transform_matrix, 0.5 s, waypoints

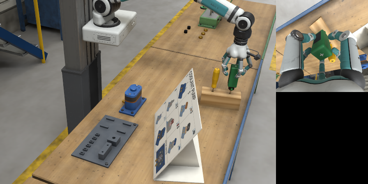R 752 -140 196, -2 1 -100, -100 -9 2, 65, tips 0 -41 146, 39 -13 146, 24 33 146, -24 33 146, -39 -13 146. Base. Camera 714 -1675 1020, -23 81 -55, 96 29 3
matrix: 0.090 -0.996 -0.022 0.752 -0.996 -0.090 0.009 -0.140 -0.011 0.021 -1.000 0.196; gripper: 0.065; thumb: 0.000 -0.041 0.146; index: 0.039 -0.013 0.146; middle: 0.024 0.033 0.146; ring: -0.024 0.033 0.146; little: -0.039 -0.013 0.146
base: 0.000 0.000 0.000

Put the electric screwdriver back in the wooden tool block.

matrix: 0.090 -0.996 -0.024 0.754 -0.996 -0.090 0.010 -0.141 -0.012 0.023 -1.000 0.269; gripper: 0.066; middle: 0.025 0.034 0.146; ring: -0.025 0.034 0.147
